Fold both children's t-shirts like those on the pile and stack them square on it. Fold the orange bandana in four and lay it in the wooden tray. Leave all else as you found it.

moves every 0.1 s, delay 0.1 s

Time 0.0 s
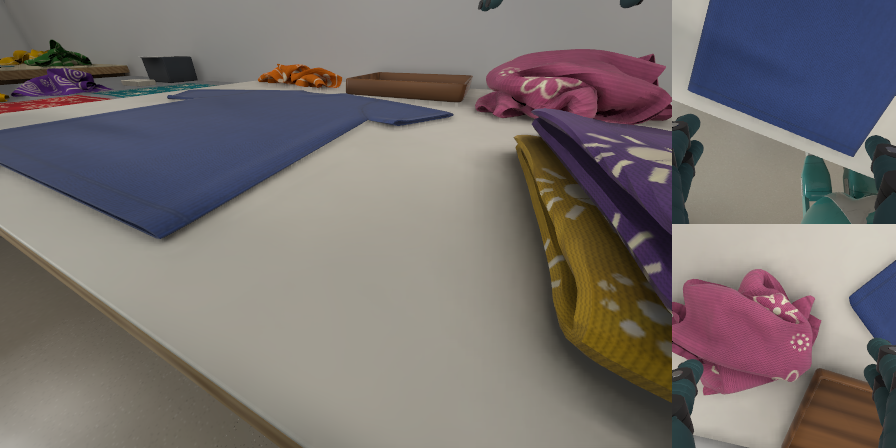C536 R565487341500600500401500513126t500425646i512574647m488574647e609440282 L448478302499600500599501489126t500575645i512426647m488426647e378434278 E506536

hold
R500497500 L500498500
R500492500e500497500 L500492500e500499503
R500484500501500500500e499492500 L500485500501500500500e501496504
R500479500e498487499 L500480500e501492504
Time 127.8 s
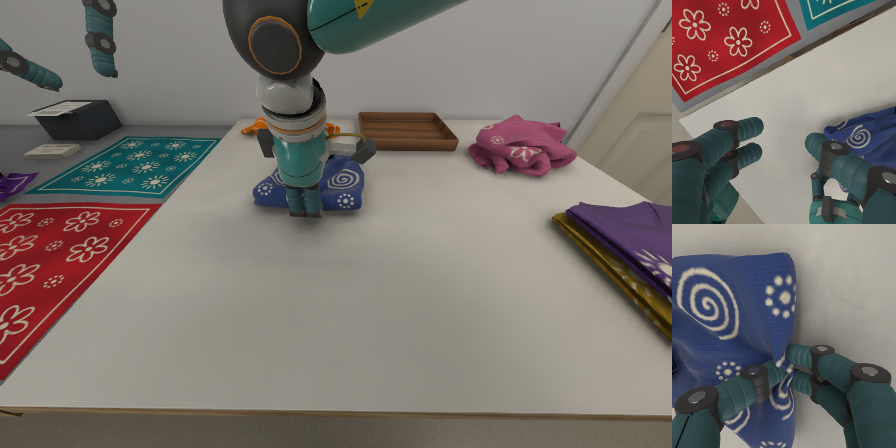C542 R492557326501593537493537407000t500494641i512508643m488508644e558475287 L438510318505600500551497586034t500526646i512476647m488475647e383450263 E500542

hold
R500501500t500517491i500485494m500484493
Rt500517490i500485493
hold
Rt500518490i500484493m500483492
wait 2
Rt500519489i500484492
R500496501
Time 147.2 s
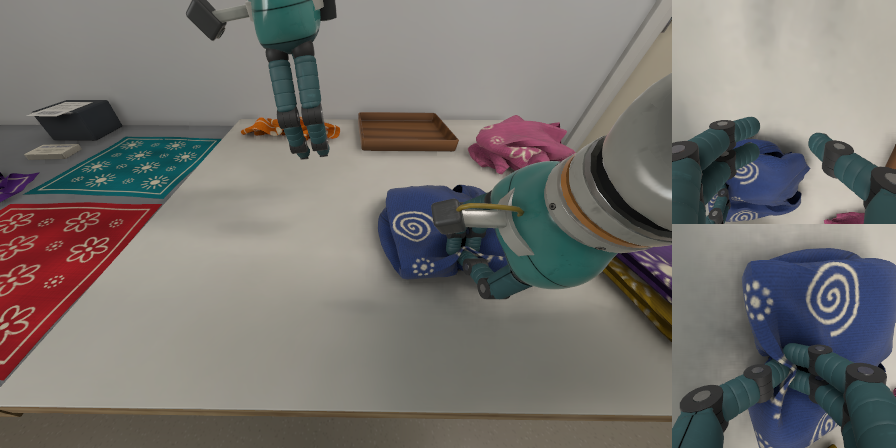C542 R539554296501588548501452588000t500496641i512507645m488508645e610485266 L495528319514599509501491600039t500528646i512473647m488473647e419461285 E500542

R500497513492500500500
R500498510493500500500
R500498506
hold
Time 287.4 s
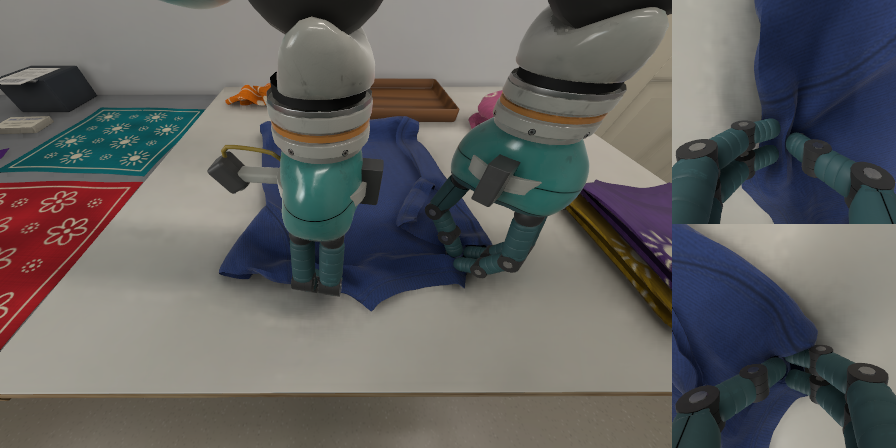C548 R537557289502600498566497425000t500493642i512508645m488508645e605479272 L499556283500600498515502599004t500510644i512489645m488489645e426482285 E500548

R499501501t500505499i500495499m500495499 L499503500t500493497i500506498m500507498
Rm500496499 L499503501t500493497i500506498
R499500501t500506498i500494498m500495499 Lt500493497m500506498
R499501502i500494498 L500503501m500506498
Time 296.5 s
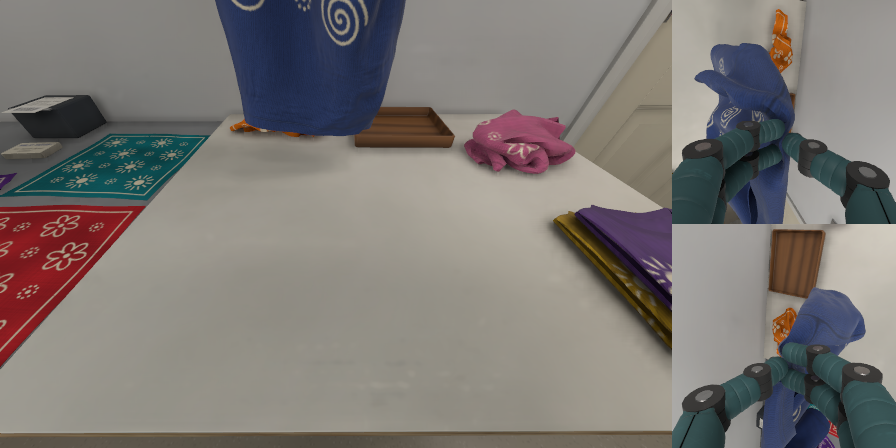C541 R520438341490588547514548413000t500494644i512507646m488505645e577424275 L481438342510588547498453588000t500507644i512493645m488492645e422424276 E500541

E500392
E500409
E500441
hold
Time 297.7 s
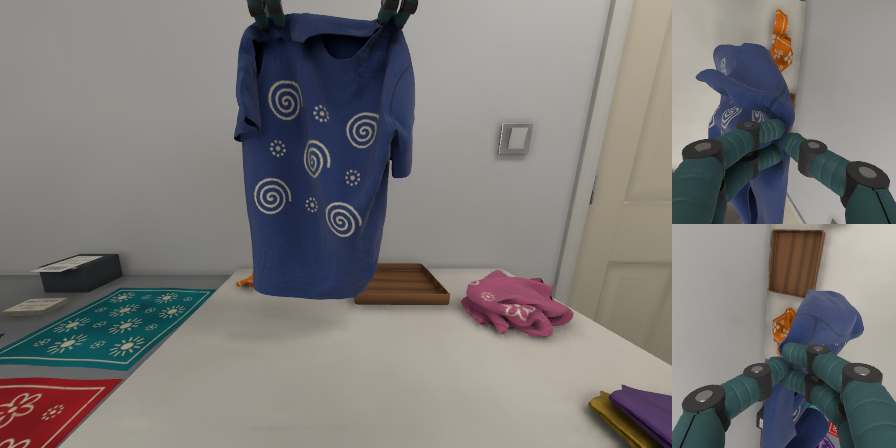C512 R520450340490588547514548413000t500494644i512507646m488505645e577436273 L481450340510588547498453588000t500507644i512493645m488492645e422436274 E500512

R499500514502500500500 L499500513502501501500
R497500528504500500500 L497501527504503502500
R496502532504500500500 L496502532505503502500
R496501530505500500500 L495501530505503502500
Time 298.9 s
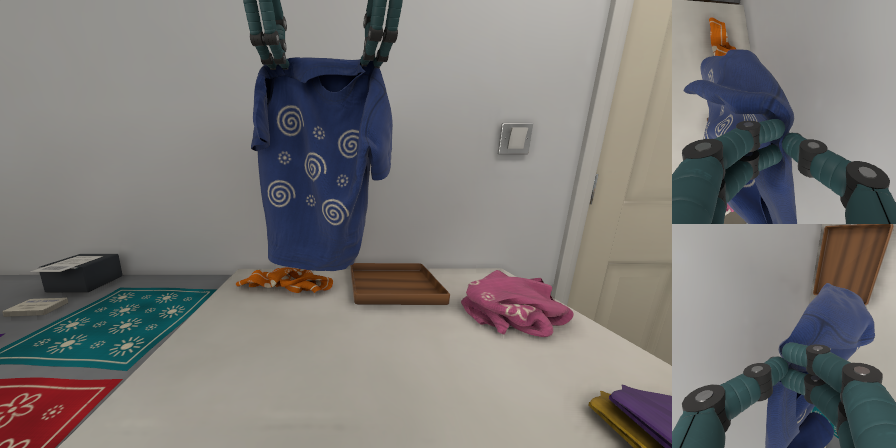C512 R517453366490577563513564424000t500494644i512507646m488505645e565440277 L478453366510577563516436576000t500507644i512493645m488492645e429441278 E500512

R501519497499500500500 L500513498500507505500
R501528494497500500500 L500518497499508506500
R500532492495500500500 L500522495498508507500
R500531489495500500500 L500525493497508507500
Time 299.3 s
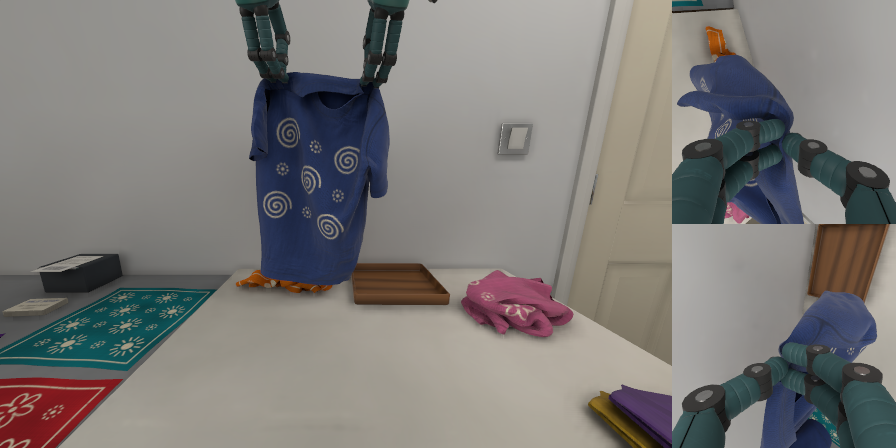C512 R517462364491579561513562422000t500494644i512507646m488505645e569444278 L478459365510578562528438573000t500507644i512493645m488492645e426443278 E500512

R500528485494500500500 L500525491496508506500
R501525482492499500500 L500524489495508505500
R500522477491499500500 L501524484494507504500
R500523473491500500500 L501525478493506503500
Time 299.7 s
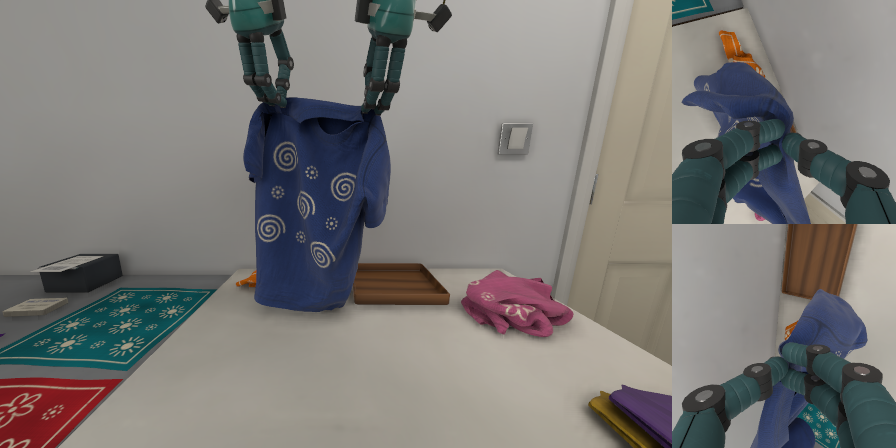C512 R517474357490585552514553417000t500494644i512507646m488505645e575449279 L478470361510582556542446573000t500507644i512493645m488492645e422447279 E500512

R500523471491500500500 L500525473492506502500
R500523470491499500500e514505498 L500525469491506503500
R501524470491499500500 L501526467491506503500
R501526471491500500500 L501527467491506503500
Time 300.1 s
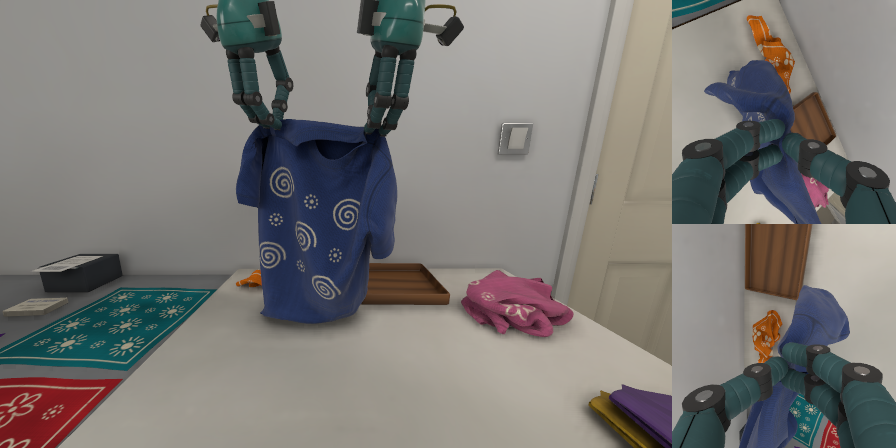C512 R517486342490591540515541410000t500494644i512507646m488505645e583452278 L478483346511590543553458574000t500507644i512493645m488492645e414452278 E500512

R500526472492500500500 L500528469491504502500
R500526472492499500500 L500528470491502501500
R500528472492499500500 L501529471491501500500
R500528472492500500500 L501529471491501500500
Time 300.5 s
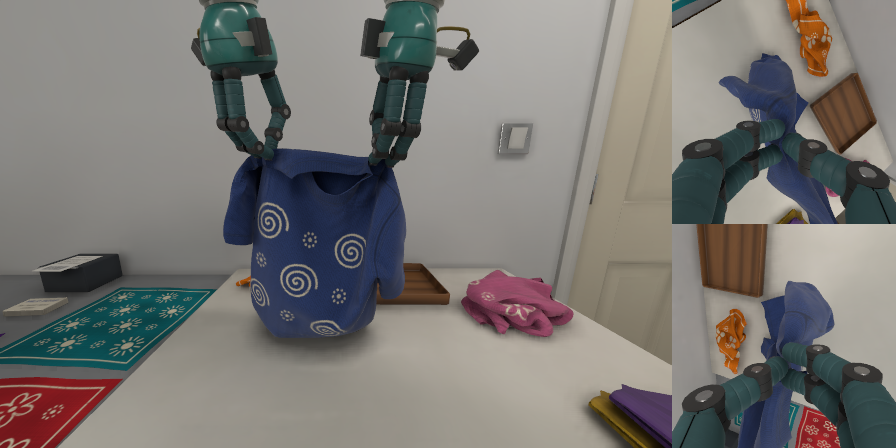C512 R517496331489595530515531406000t500494644i512507646m488505645e586456278 L478494334510594532556468576000t500507643i512493645m488492645e410455277 E500512

R500528472492500500500 L500529472491500500500
R500528473492500500500 L500529472492500500500
R500528473492499499500 L500530471492500500500e491510497
R500528473492499499500 L501530471492500499500e492510497
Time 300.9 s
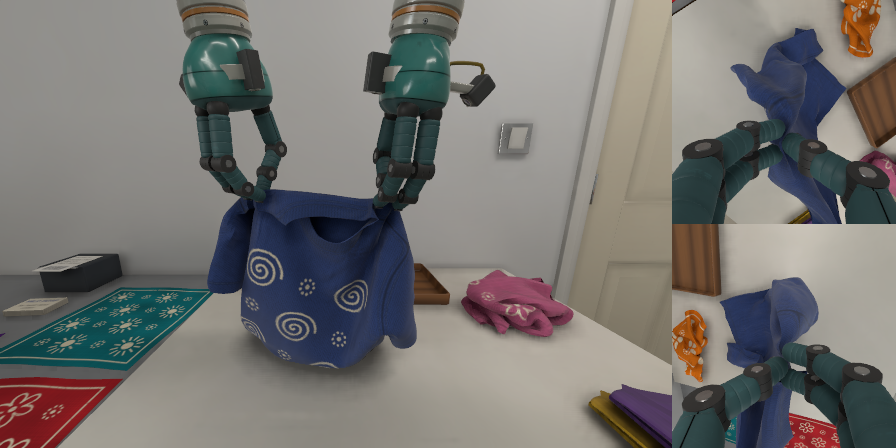C512 R517509318489598519515520403000t500494644i512507646m488505645e590462278 L478507321510597521557477579000t500507643i512493645m488492645e405460277 E500512

R500528473493500500500 L501529472492500499500
R500528474494500500500 L500529473493500500500
R499527474496500500500 L499528473495498500500
R498527475497500500500 L499528473496496500500
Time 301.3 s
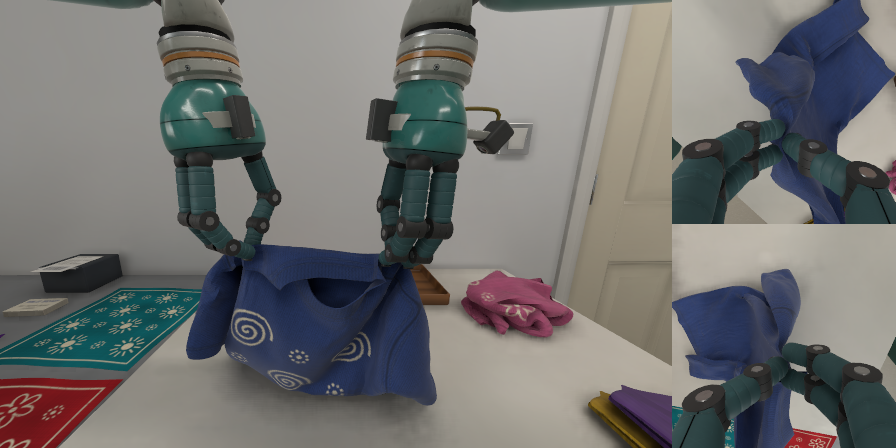C512 R516523305490599509516511402000t500494644i512507646m488504645e593469277 L478522307511599510556486582000t500507643i512493645m488492645e401467275 E500512

R498526475497499500500 L498527474496496500500
R497525476497499500500 L497526476496496500500
R497525477497500500500 L497526476497496500500
R497524477497500501500 L497526476497496499500
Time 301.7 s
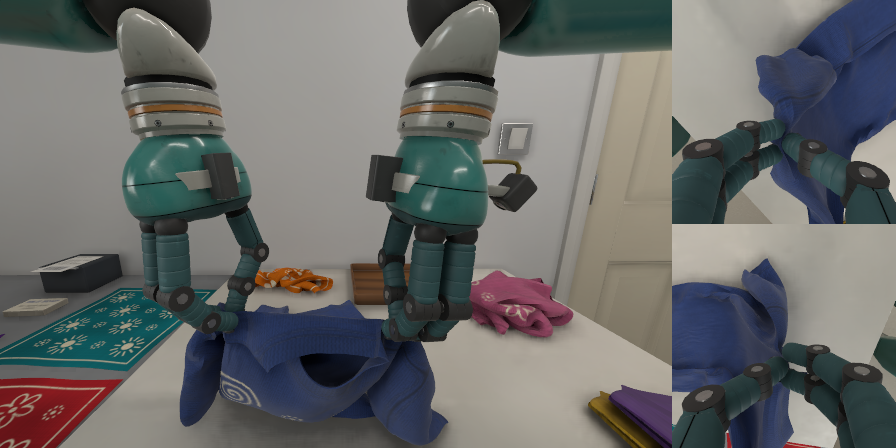C512 R515535294490599505516506402000t500494644i512507646m488504645e594476277 L476533296510599505550490586000t500507643i512493645m488492645e398473274 E500512

R498523477 L498524477497496499500
R499522479498500500500 L498523478497497500500
R499521480497500500500 L498522478497497500500
R499520480 L499522478497497500500
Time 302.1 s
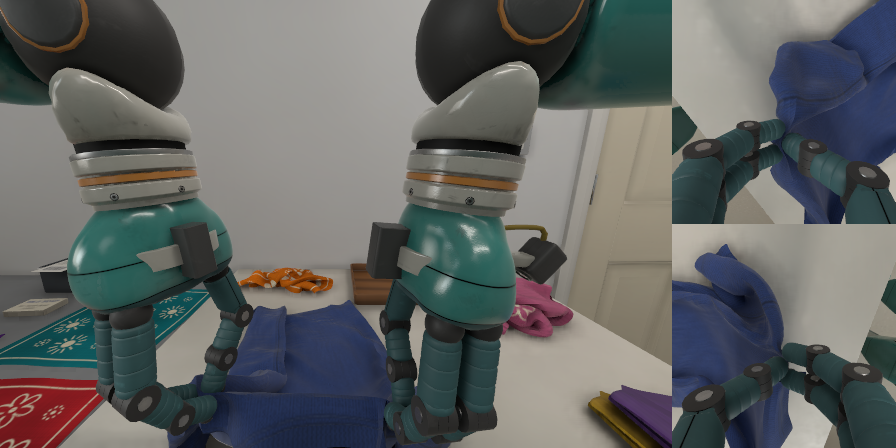C512 R514544285489599502516504401000t500494644i512507646m488504645e595481277 L475543287510599502546493589000t500507643i512493645m488492645e396478273 E500512

R499519480498500500500 L499520480497496500500
R500518481497500500500 L500519481497495500500
R500518482497500500500 L500518481497494500500e500509500
R500517482497500500500e498509500 L500518481497494500500e501509500
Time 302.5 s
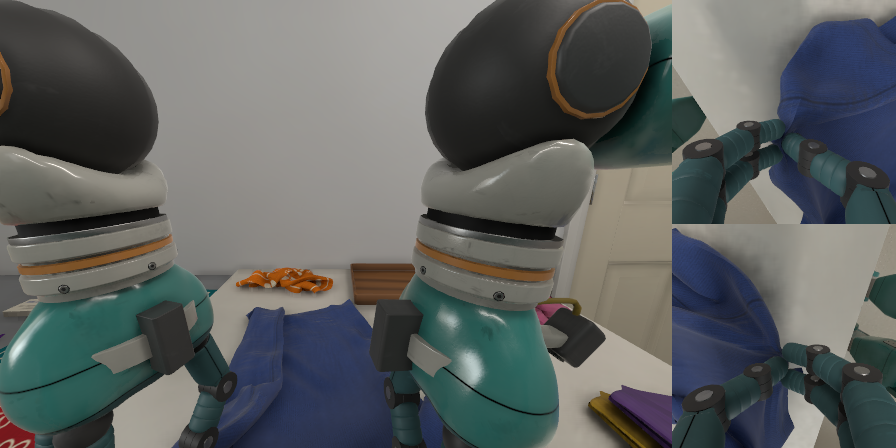C512 R514553276489599498516499401000t500494644i512507646m488504645e594488276 L475552277510599498538498592000t500507643i512493645m488492645e395484272 E500512

R500516483 L500517482497494501500
R500514484498499500500 L500515483497494501500
R500515484497499500500 L500515483497494500500
R500514484497500500500 L500515484497494500500
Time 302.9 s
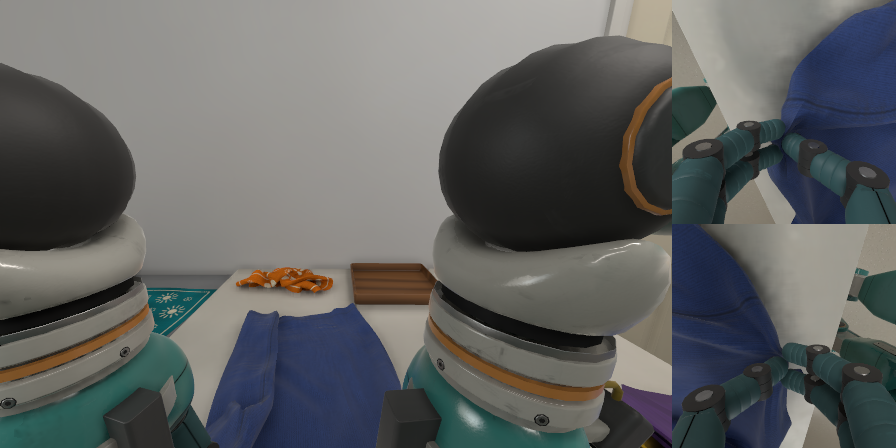C512 R514559269489599494517496402000t500494644i512507646m488504645e594491276 L475559270510599495531502595000t500507643i512493645m488492645e395488272 E500512

R500513485498500500500 L500514484497495500500
R500513485498500500500 L500514484497495500500
R500513486498500500500 L500514485497495501500
R500512487498500500500 L500513486497495501500
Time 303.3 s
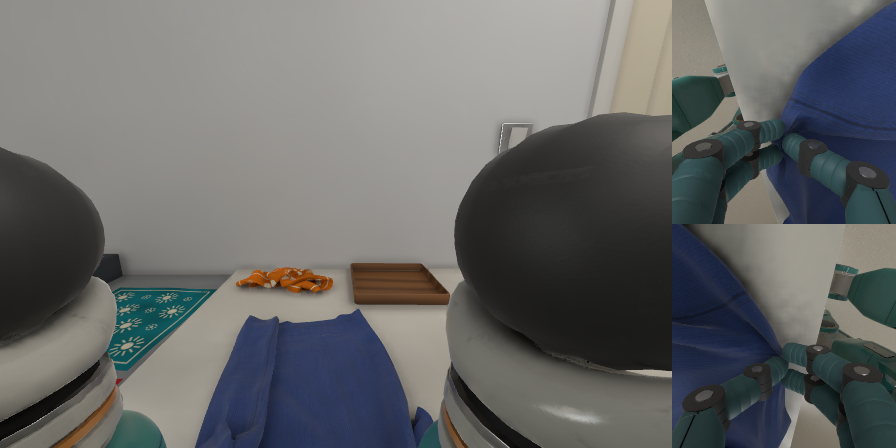C512 R514565262489599491517493402000t500494644i512507646m488504645e593496275 L475565263510599491522506597000t500507643i512493645m488492645e395494270 E500512

R500507492 L500508491
R500502497
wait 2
E500503
E500522
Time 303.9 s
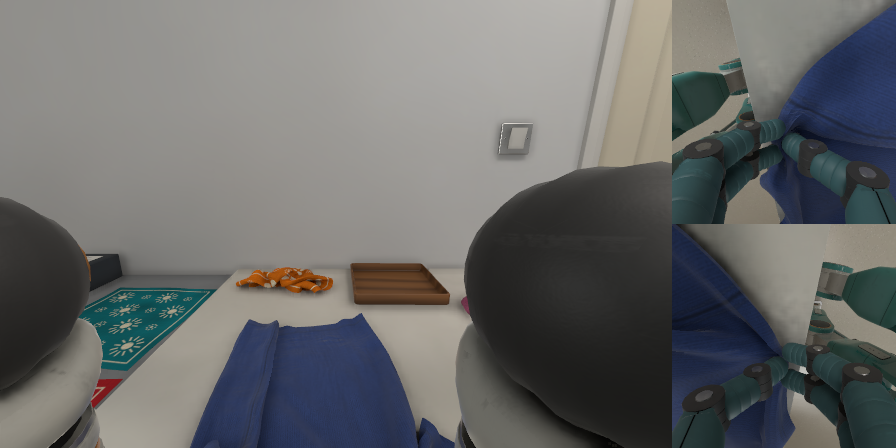C512 R514568259489599490517492402000t500494644i512507646m488504645e593499274 L475568260510599489519509598000t500507643i512493645m488492645e395497270 E500512

E500552
E500583
E500602
E500601
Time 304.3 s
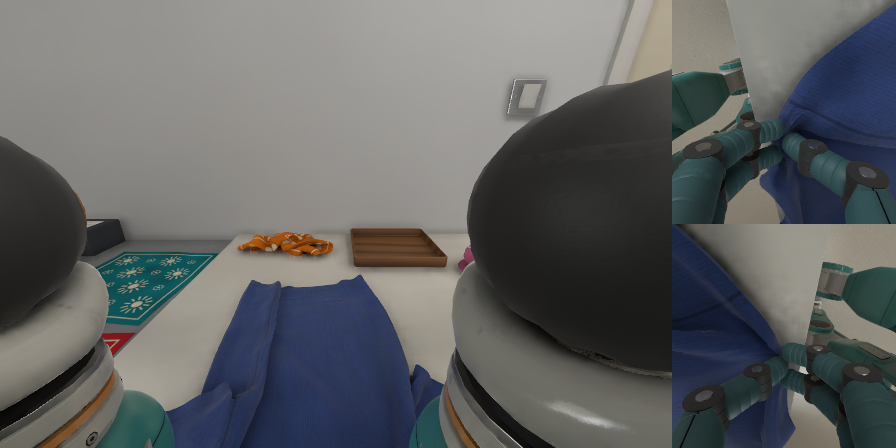C522 R514563259489599490517492402000t500494644i512507646m488504645e593495274 L475564260510599489519509598000t500507643i512493645m488492645e395493269 E500522

E500579
E500547
hold
hold
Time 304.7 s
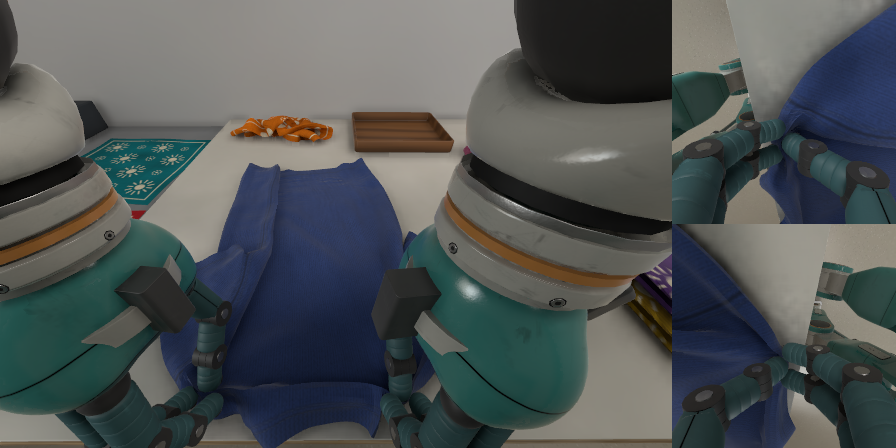C544 R514555261489599490517492402000t500494644i512507646m488504645e593486276 L475555262510599489519509598000t500507643i512493645m488492645e395484272 E500544

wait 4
Rm500495498 Lt500492497i500506498m500507498
Rt500504498i500496498m500499499 Lt500496499i500503499m500504499
Rt500497501i500501500m500504501 Lt500502501i500498501m500499500
Rt500494502i500504501m500506502 Lt500504502i500496502m500498501
Rt500494502m500506502 Lt500504502m500497501
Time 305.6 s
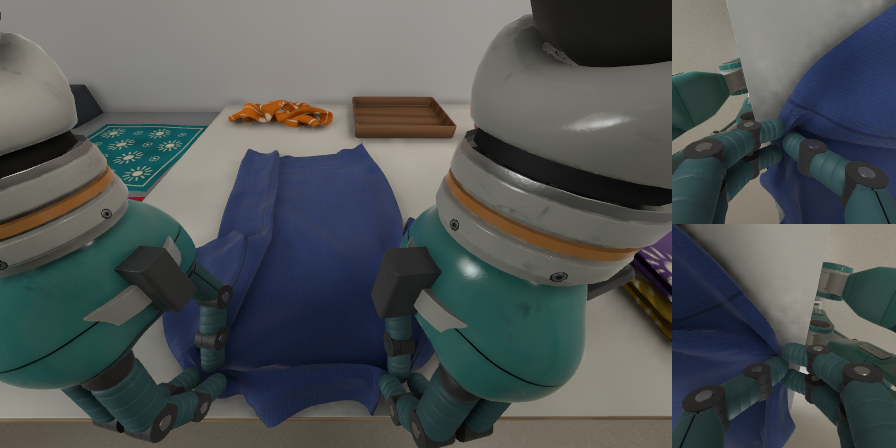C545 R514554262489599490517492402000t500494644i512507646m488506645e593486277 L475554262510599489519509598000t500508644i512493645m488492646e395484272 E500545

Rm500503501 Lt500504501m500498501
Rt500495500i500504500m500504500 Lt500504500i500496500m500496500
Rt500497500 L500499500
hold
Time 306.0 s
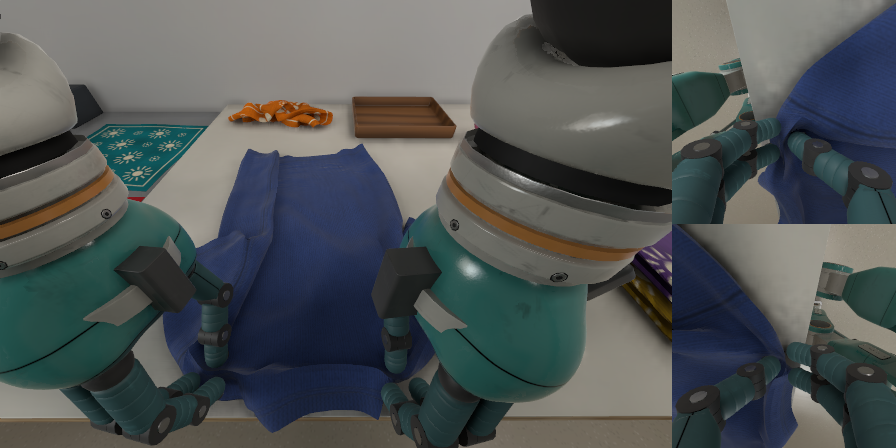C545 R514554262489599490517492402006t500488646i512511647m488511647e593486277 L475554262510599489519509598006t500512646i512489647m488489647e395484272 E500545

Li500499500
Rt500497500i500503500m500503500 Lt500503500i500497500m500497500
R501499500
L499499500
hold
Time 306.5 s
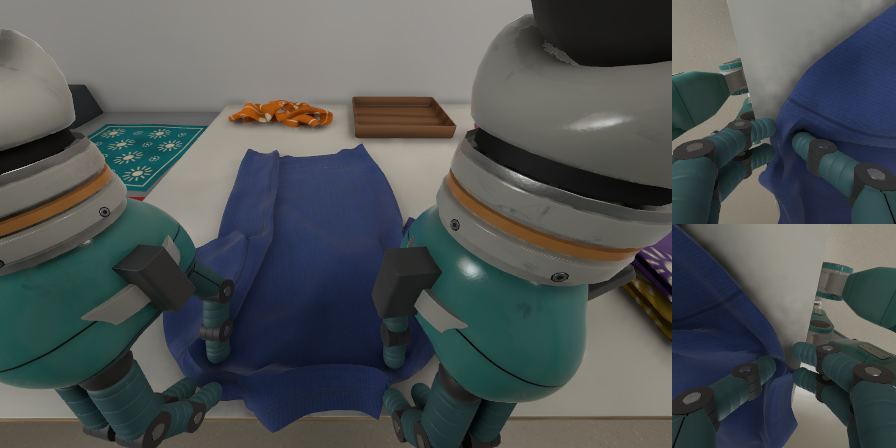C545 R514554262489599490517492402014t500484646i512515647m488515646e593486277 L475554262510599489519509598014t500516645i512485647m488485646e395483272 E500545

Rt500497500i500504500m500504500 Lt500503500i500497500m500497500
R500499500t500497500 Lt500503500m500497500
Rt500495500i500505500m500505500 L500499501t500505500i500495500m500495500
R501498501 L500498501500499500500
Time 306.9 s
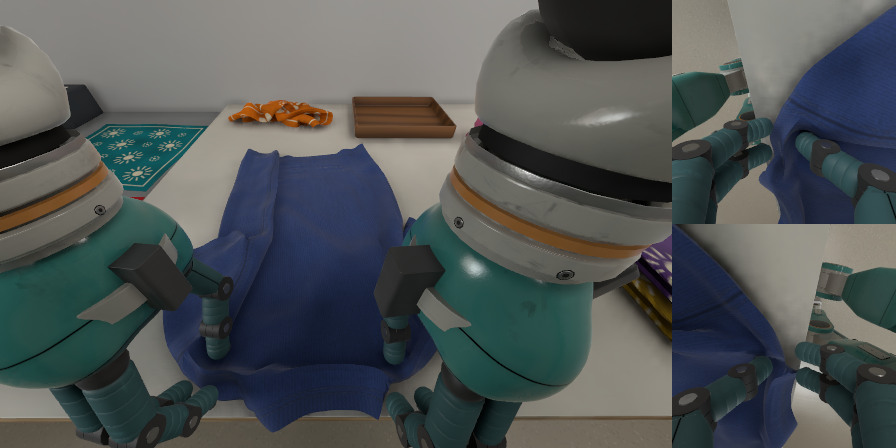C545 R514554262489599490517492402019t500481646i512518647m488518646e593486277 L475554262510599489519509598019t500519645i512482647m488483646e395483272 E500545

R502496501501501500500 L498496501501498499500
R505492502502503501500 L495492502502498499500
R508488504502504501500 L493487504502497499500
R511483506502504501500 L491483506502496499500
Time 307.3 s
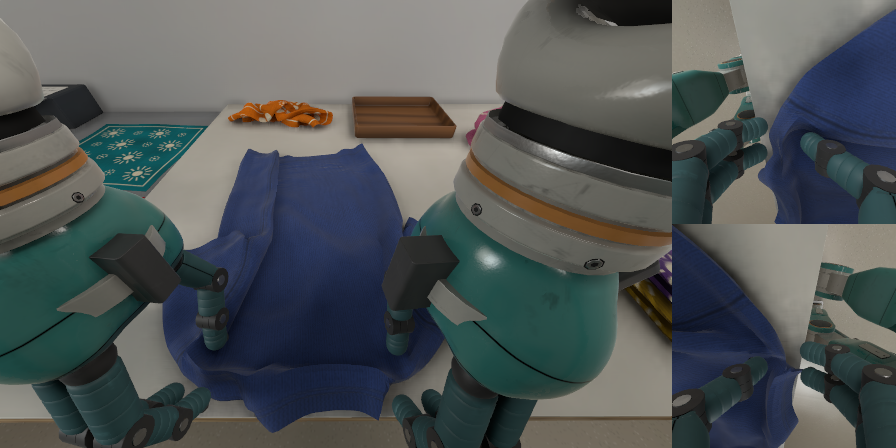C545 R515552262488599491515493401026t500478646i512521647m488521646e595484276 L474552263511599491517507598026t500522645i512479647m488479646e393482271 E500545

R513480507502503501500t500499500i500501500m500501500 L488480507502496499500t500501500i500499500m500499500
R513480508502503501500 L487479508503496499500
R513481508502503501500t500497500i500503500m500503500 L488480508502497499500t500502500i500498500m500497500
R512482509501503500500t500498500e513480494 L489482509501498499500t500502500i500498500m500498500e488480491
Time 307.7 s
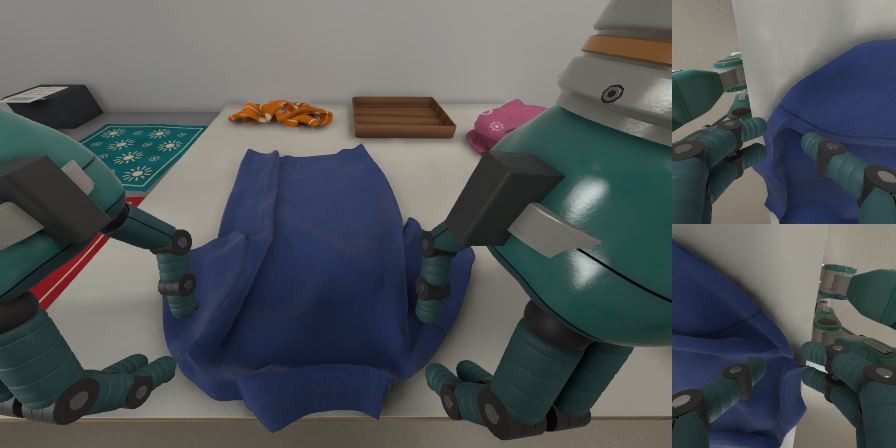C545 R520544265486599495510497401027t500477646i512522647m488522646e602478274 L469543266513599496511503599028t500523646i512478647m488478646e387475267 E500545

R510482510t500497500i500503500m500503500 L489482511501498500500t500503500i500497500m500497500
R510482512501501500500 L489482512500498500500
R510483513501502500500t500497500i500503500m500503500 L489483512t500504500i500496500m500496500
R510483513 L489482513500499500500m500497500
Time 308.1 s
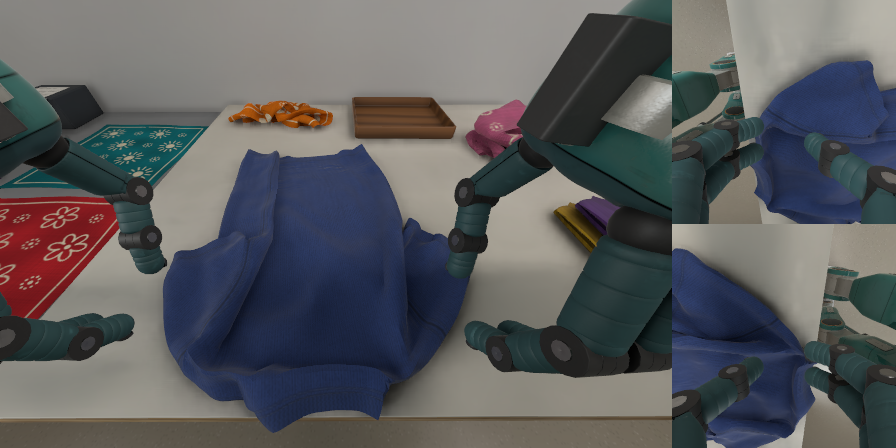C545 R526535270486599498506499400034t500474646i512525647m488525647e609468270 L463535271514599497508502600034t500526646i512475647m488475647e381465262 E500545

R510483515500501500500t500496500i500504500m500504500 L489482515501498500500t500503500i500496500m500496500
R510482516500502500500 L489482517501498500500t500502500m500498500
R510482517t500497500i500503500m500503500 L489482517t500503500i500497500m500497500
R510482518501501500500t500498500m500502500 L489482518500498500500
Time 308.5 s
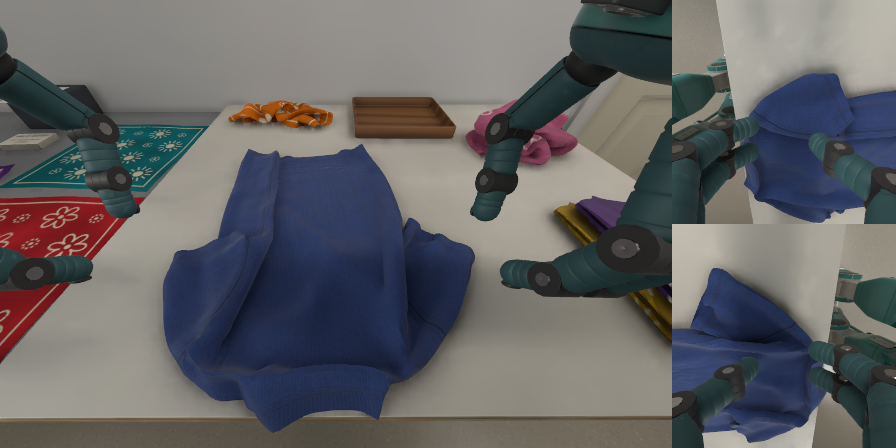C545 R530528276486599498504499400040t500471646i512528647m488528647e612464268 L459528277514599498506501600040t500529646i512472647m488472647e378461260 E500545

R510482519501501500500t500497500i500503500m500503500 L488482519t500504500i500497500m500497500
R510482520500502500500 L488482520501499500500
R510482521t500497500i500504500m500504500 L488481521501498500500t500503500i500497500m500496500
R510481522501501499500 L488481522t500502500m500497500
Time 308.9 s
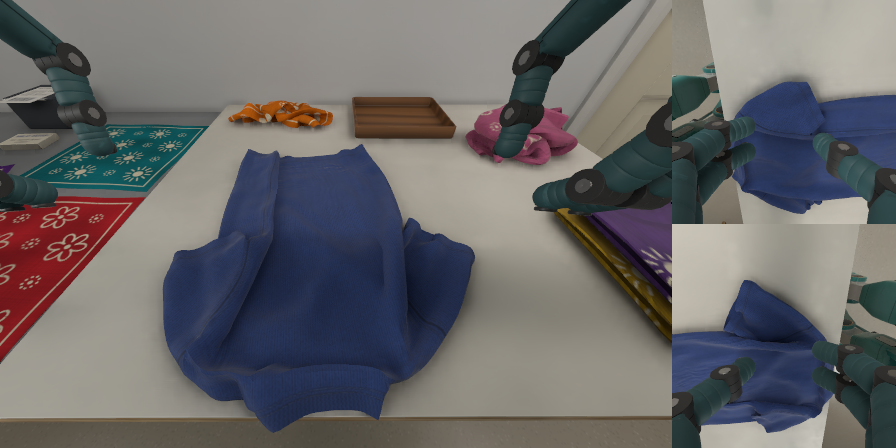C545 R535519285485599499502499400047t500468646i512531647m488531647e615458265 L453518286514599499503500600047t500533646i512469647m488469647e376455256 E500545

R509481523501502499500t500496500i500504500m500504500 L489482523500499500500t500503500i500496500m500496500
R509482524t500497500 L488482524501498501500i500497500
R508485521500501500500 L490484521
R505492511 L495491511
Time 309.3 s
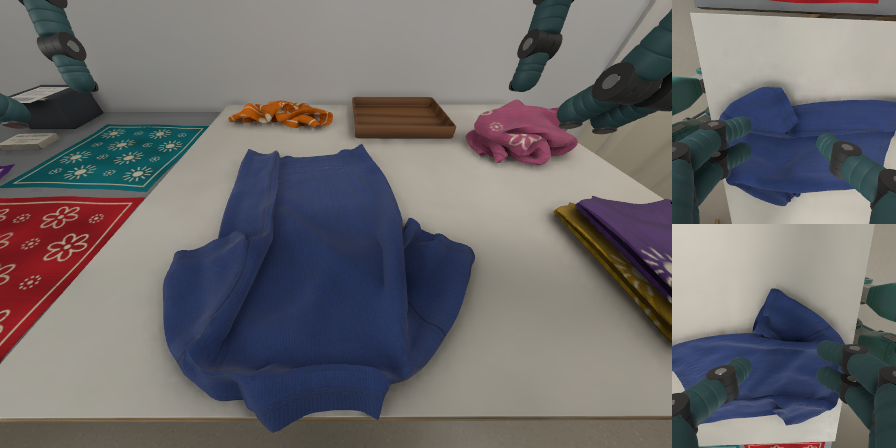C545 R539510296486599500500500400054t500464646i512535647m488535647e615455265 L448510297514599500501500600053t500536646i512465647m488465647e377453256 E500545

L499498503500500500500
hold
hold
R499513499500497499500t500502500i500499500m500499500 L502513498500503501500t500499500i500501500m500501500
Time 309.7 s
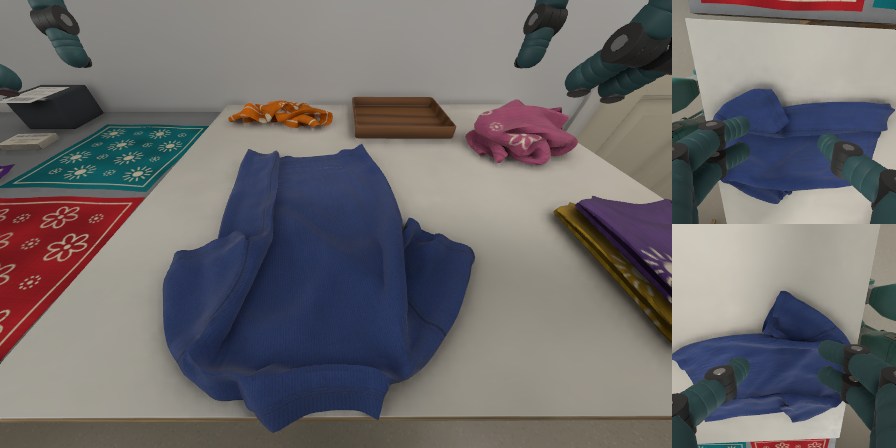C545 R540509297486599500499500400054t500464646i512535647m488535647e615454264 L448509298514599500501500600054t500536646i512465647m488465647e377452257 E500545

R498526498500494498500t500505499i500496499m500496499 L504527496500506502500t500495499i500504499m500504499e503508506
R498537496500492497500t500505500i500495500m500495500e495514506 L505537495500508503500t500495500i500505500m500505500
R498542496500491496500t500505500i500495500m500495500 L506542494500510504500t500495500i500505500m500505500
R498547495500489496500t500504500i500495500m500496500 L507547493500511505500t500496500i500505500m500504500
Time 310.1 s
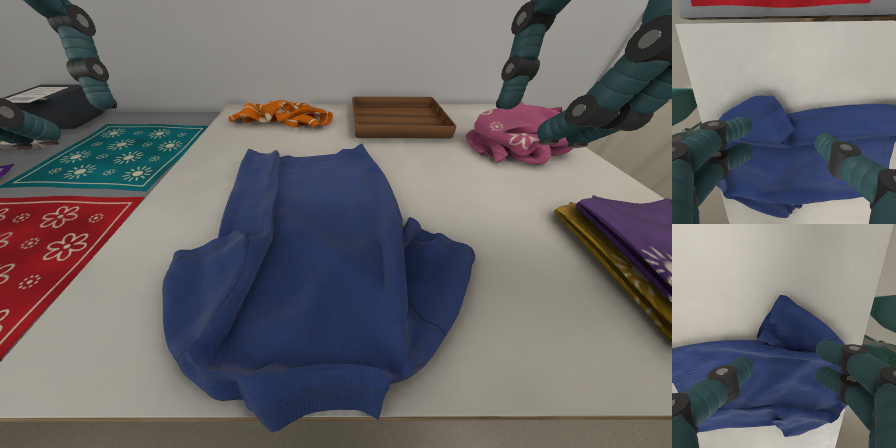C545 R540519296489599498507499400048t500467645i512532646m488532646e614459266 L449519297511599499509500600048t500533645i512468646m488468646e378456259 E500545

R498552495500488495500t500505500i500492500m500492500 L508552492499511505500t500495500i500505500m500508500
R498550495500489495500t500505500i500495500m500495500 L508549493500511505500t500495500i500505500m500505500
R497545496500490496500t500505500i500495500m500492500 L507544493500511504500t500496500i500505500m500508500
R498538496500491497500t500505500i500495500m500496500 L505537494500509504500t500496500i500505500m500504500
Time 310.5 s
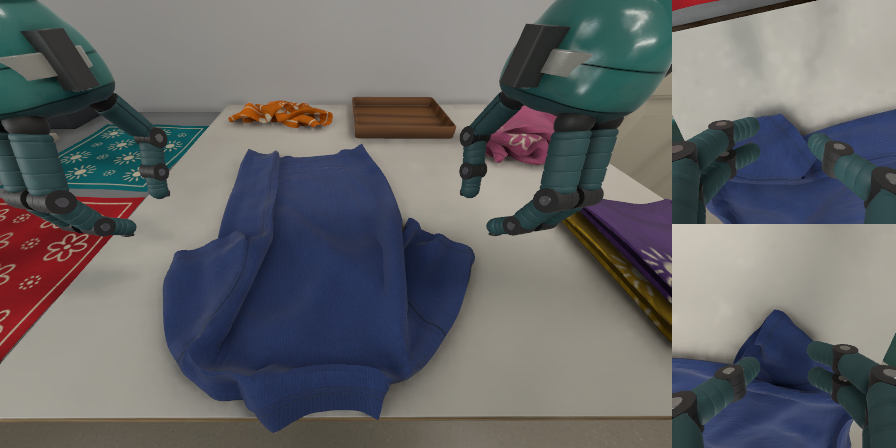C545 R539541294497600497524497403036t500473645i512525647m488526646e609470270 L452541294503600497525502597036t500527645i512473647m488474646e383467265 E500545

R499530496501493498500t500505500i500495500m500496500 L504530495500507503500t500496500i500505500m500504500
R499516498t500504500i500495500m500496500 L503517497t500496500i500505500m500504500
R500505499500499499500i500498500m500498500 Lt500498500i500501500m500501500
Rt500506498i500495499m500495499 Lt500497499i500503499m500503499
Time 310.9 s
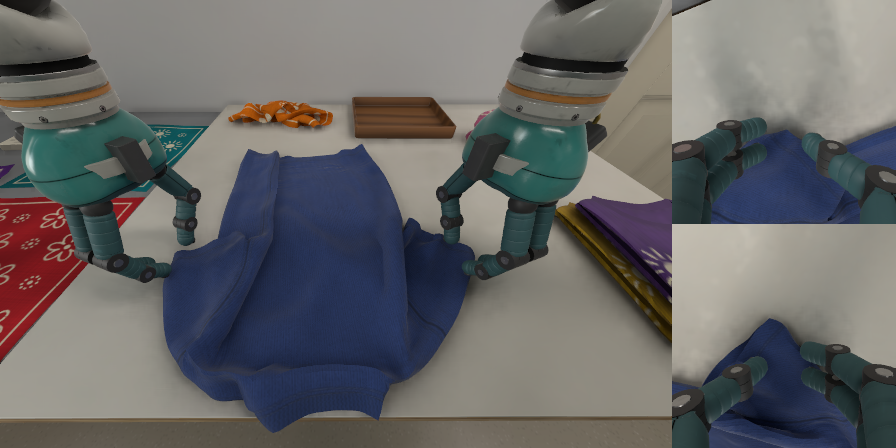C545 R538554293501600497533497406025t500479645i512520647m488521646e606477271 L454553292499600497535504594026t500522645i512479647m488479646e387475267 E500545

Rt500501500i500499500m500499500 Lt500498500i500502500m500502500
Rt500505499i500495499m500496499 Lt500497499i500503499
Rt500500501i500499500m500499500 Lt500493498i500506499m500505499
R500499501t500499501i500501501m500501501 Lt500500501i500500501m500500501
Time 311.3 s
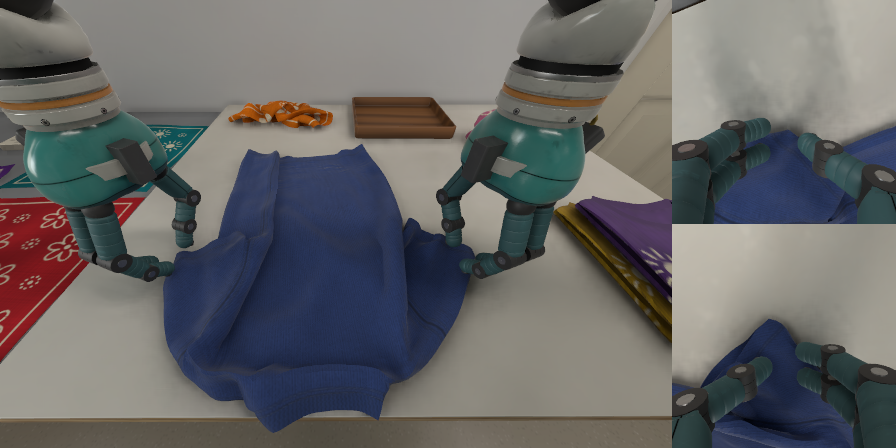C545 R538554293501600497534496406017t500483644i512517646m488517646e606477271 L454553292499600497535503594020t500519645i512482646m488482646e387475267 E500545

Rt500497501i500502501 Lt500498500i500502500m500502500
Lt500503502i500498501m500498501
Ri500501500
hold
Lt500501500
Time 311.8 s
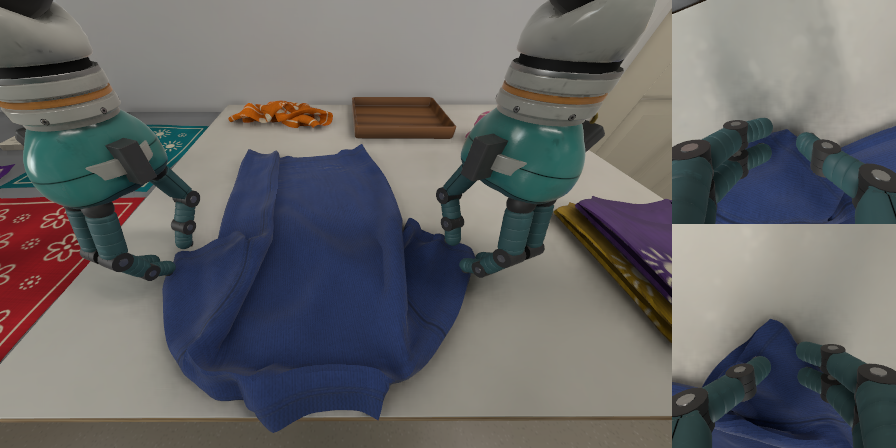C545 R538554293501600497534496406021t500481645i512518647m488518647e606477271 L454553292499600497535503594020t500519646i512483647m488482647e387475267 E500545

R499501500 L500502500i500499500
R499503500 L500504500
R500506500 L499506500
R501507500 L499507500
R500507500 L500507500e502501502
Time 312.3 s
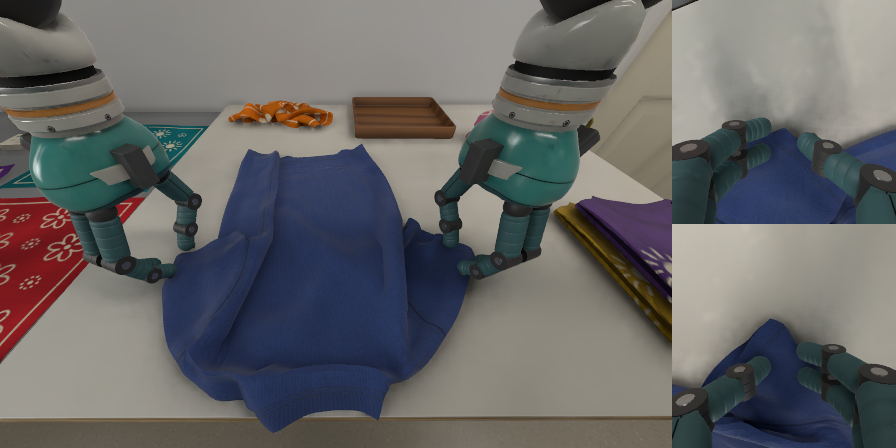C545 R538556293501600497534496406021t500480645i512518647m488518647e606478271 L454555292499600497535503594021t500520645i512482647m488482647e387476267 E500545

R500506500 L500506500
R500504500 L500504500
L500502500
hold
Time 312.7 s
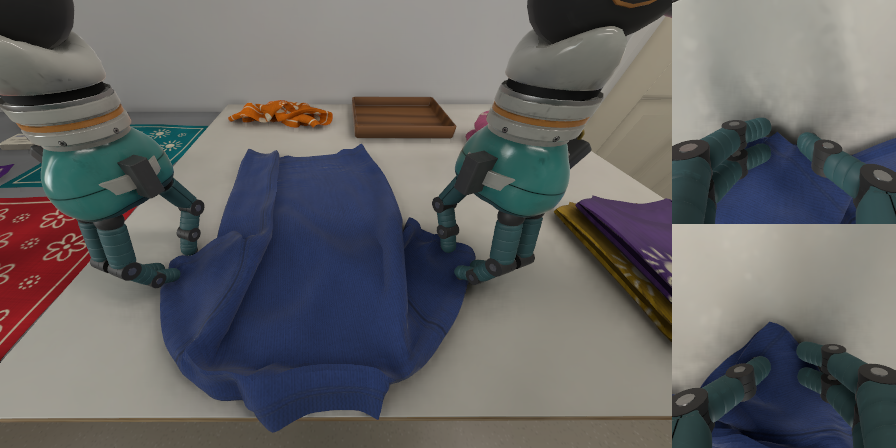C545 R538558293501600497534497406021t500480645i512518647m488518647e605479271 L454557292499600497535503594021t500519645i512482647m488482646e388476268 E500545

hold
R500501500 Lm500499500
hold
R500501500
hold
Lm500499501
hold
R501501500
R503501498e502496499 L497502498
R505501497 L495502497
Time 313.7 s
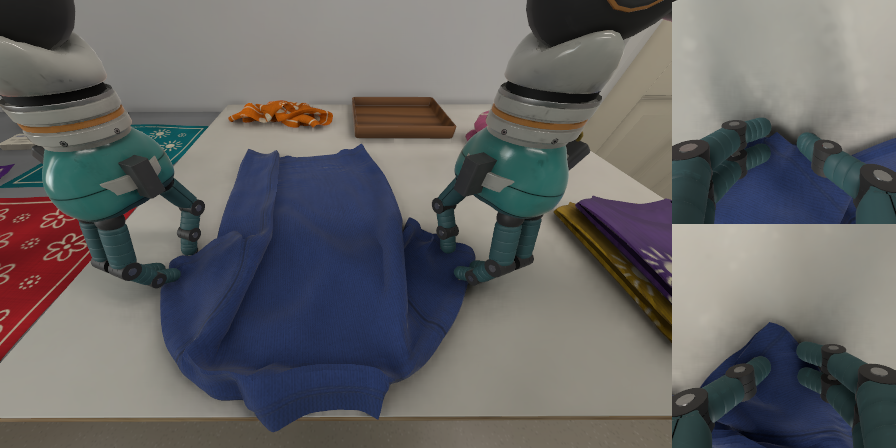C545 R539558293501600497534497406021t500481645i512518647m488518647e606479271 L454557292499600497535503594020t500519645i512482647m488482646e387476268 E500545

R506501496 L494502496
R507501495 L493502495
R508501495 L492502494
R509501494 L492502493
